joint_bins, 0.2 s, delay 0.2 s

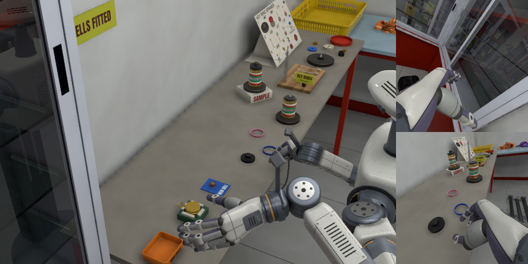R joints 2 26 -19 134 -25 -100 116, 485 -295 50, 72 7 -69, 11 -99 1, 21, tips 15 22 125, 15 71 126, 6 43 75, -10 40 67, -21 39 60. L joints 76 119 -38 142 -122 76 -34, 378 484 432, 95 -1 -31, -1 -100 0, 96, tips 15 12 123, 21 -106 124, 4 -106 125, -13 -107 122, -28 -104 102. Torso joints 668. Base. Camera 7 1139 1127, 41 -73 -54, -87 -49 -1

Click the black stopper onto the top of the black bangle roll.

135 133 133 116 146 147 119 55 128 128 128 128 128 128 128 128 128 128 128 128 128 128 128 128 128 128 128 128 128 128 255 128 128 128 128 128 128 128 128 128 128 128 128 128 128 128 128 128 128 128
